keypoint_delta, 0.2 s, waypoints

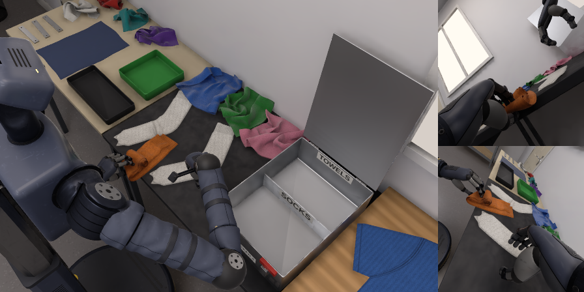R -95 1158 765, 0 100 0, -37 0 93, 53, tips 15 13 124, 21 81 125, 4 81 125, -12 81 122, -27 82 109. L -349 1253 873, 61 56 56, -42 83 -37, 16, tips 15 -33 124, 21 -64 125, 4 -65 125, -12 -61 122, -28 -61 109. Base. Camera 2062, -1 79 61, 100 1 0

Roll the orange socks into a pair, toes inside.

R500500500498500505501500497t500500500i500500500m500499500r500500499l500499500 L505488506489515489489527490t500501500i500501500m500500500r500502500l500500500 B500500500
